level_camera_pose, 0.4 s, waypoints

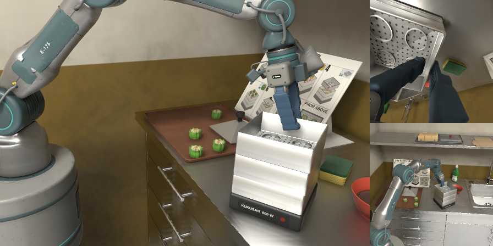R 255 279 698, 25 95 -16, 52 0 85, 15. Camera 446, 1 37 93, 100 -2 0
R564570424525595484552500585015

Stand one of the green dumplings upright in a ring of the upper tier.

R564566425
